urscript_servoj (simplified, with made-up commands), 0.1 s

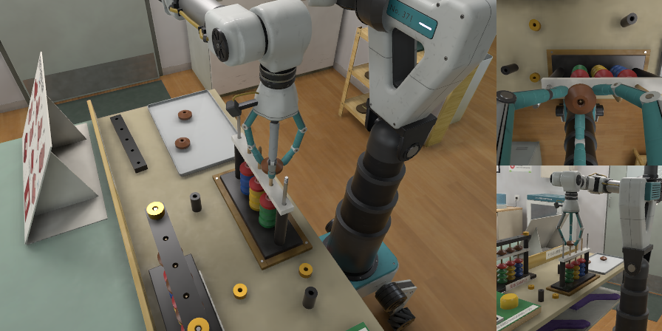R joints 93 27 -85 119 -86 94 33, 336 3 224, -1 0 -100, -50 -86 1, 39, tips 0 -24 199, 23 14 199, -23 14 199. Torso joints 363. Base. Camera 607 465 765, -30 -63 -71, -91 42 0
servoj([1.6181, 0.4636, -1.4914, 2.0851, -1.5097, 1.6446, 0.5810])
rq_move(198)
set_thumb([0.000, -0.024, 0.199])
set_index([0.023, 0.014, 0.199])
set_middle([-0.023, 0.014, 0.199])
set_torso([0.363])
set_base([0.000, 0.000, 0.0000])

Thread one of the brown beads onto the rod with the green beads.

servoj([1.5680, 0.4650, -1.5339, 2.0904, -1.5811, 1.6091, 0.5812])
rq_move(219)
set_thumb([0.000, -0.011, 0.196])
set_index([0.006, 0.003, 0.193])
set_middle([-0.005, 0.003, 0.194])
